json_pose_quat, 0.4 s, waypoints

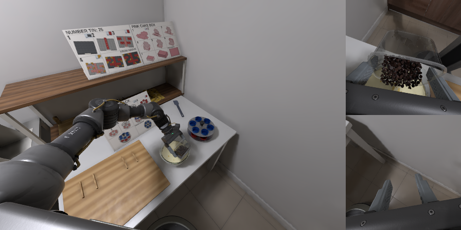R 354 -720 994, 56 0 -83, 0 -100 0, 46. L 504 24 908, -41 -63 -65, -84 55 0, 97. Base. Head 9 43. Camera 132 13 1525, 72 11 -68, 15 -99 0
{"right": {"position": [0.354, -0.720, 0.994], "rotation": [0.002, -0.956, 0.001, -0.295], "gripper": 0.046}, "left": {"position": [0.504, 0.024, 0.908], "rotation": [0.366, 0.434, -0.799, 0.198], "gripper": 0.097}, "base": [0.000, 0.000, 0.000], "head": [0.155, 0.752]}

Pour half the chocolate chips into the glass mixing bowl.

{"left": {"gripper": 0.087}}
